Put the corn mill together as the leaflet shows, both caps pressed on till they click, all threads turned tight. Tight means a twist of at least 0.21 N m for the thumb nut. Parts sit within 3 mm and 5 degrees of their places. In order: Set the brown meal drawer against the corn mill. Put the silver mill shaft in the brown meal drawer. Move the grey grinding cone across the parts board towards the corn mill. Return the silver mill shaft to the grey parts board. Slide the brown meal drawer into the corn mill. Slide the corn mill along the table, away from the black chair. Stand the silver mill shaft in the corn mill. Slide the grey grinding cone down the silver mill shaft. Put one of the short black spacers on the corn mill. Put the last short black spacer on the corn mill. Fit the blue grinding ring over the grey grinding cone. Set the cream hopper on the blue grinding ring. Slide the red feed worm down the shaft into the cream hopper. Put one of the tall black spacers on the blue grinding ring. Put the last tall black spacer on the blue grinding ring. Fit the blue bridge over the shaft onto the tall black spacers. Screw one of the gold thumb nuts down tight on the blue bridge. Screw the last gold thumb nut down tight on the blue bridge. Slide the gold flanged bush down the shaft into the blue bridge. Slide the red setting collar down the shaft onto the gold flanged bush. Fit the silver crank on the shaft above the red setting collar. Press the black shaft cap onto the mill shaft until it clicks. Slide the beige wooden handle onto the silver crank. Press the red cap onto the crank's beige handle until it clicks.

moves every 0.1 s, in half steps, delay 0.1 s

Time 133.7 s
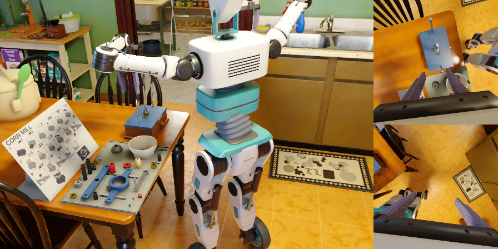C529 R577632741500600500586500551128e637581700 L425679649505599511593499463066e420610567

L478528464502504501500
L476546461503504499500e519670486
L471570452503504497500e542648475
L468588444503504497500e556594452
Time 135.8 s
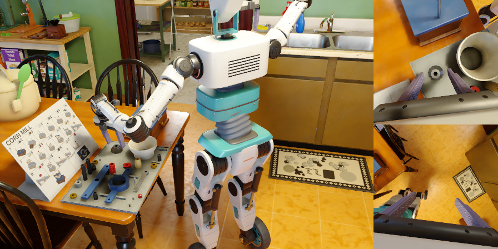C529 R577632741500600500586500551128e637581700 L406734618512597521587500451077e446670546

L499526502
L500512500
L500504500
hold
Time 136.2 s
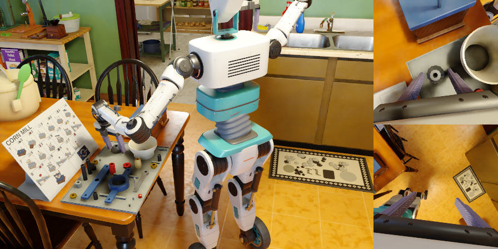C529 R577632741500600500586500551128e637581700 L406740618512597521587500451077e447672547

L500500500500500500460
L500500500500500500460
L500500500500500500460
L500500500500500500460
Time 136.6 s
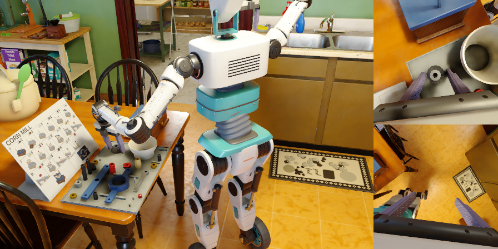C529 R577632741500600500586500551128e637581700 L406740618512597521587500451060e447672547

L500500500500500500490
L500500500500500500490
L500500500500500500490
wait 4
L500476500
L501450503
L508422517500498500500
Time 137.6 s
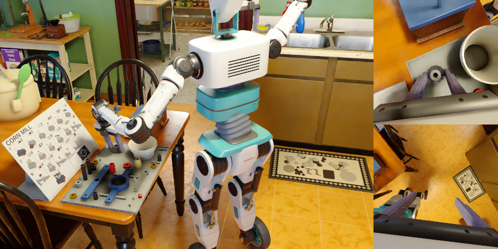C529 R577632741500600500586500551128e637581700 L406739618512597521587500451057e447671547

L517408527500496500500
L522402536500496500500
L527402542501496498500
L527402544501496498500
